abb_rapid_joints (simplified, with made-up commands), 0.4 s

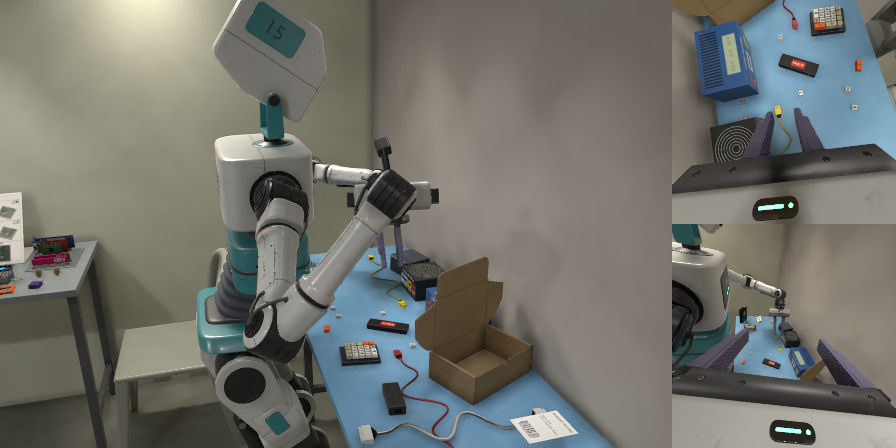R joints -27 58 77 118 -34 95 -40, 263 -322 466, 33 89 -32, 94 -33 5, 128. L joints 59 49 -68 109 -93 73 -42, 423 115 128, -2 -45 -89, -100 9 -2, 38. Torso joints 345. Base. Camera -100 -1320 784, 22 92 -33, 97 -25 -2
T_ROB_R: MoveAbsJ [-26.9,58.5,76.5,117.8,-34.3,94.8,-40.4], v10, fine, tool0;
T_ROB_R: g_MoveTo 128.0;
T_ROB_L: MoveAbsJ [58.9,49.5,-67.7,108.8,-92.8,73.0,-42.4], v10, fine, tool0;
T_ROB_L: g_MoveTo 38.0;
Set_torso [344.6];
Set_base [0.0,0.0,0.0];

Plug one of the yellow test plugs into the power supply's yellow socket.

T_ROB_L: MoveAbsJ [56.9,41.5,-72.1,99.3,-98.7,71.8,-44.7], v200, fine, tool0;
Set_base [-0.1,0.0,0.0];
